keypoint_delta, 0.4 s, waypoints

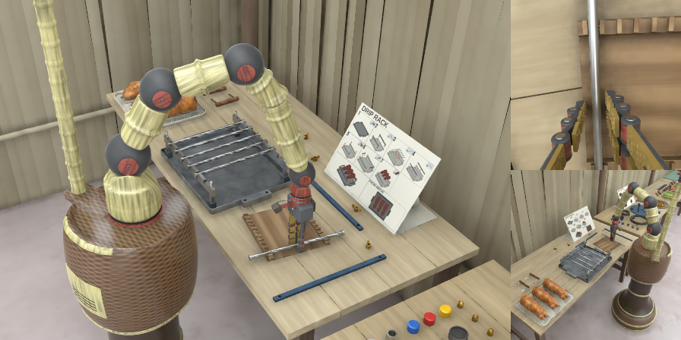R 138 1431 1586, 0 100 -1, -37 1 93, 27. Base. Camera 1462, 0 58 81, 100 0 0

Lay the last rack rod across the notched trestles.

R500500500490501525510501476 B500500500
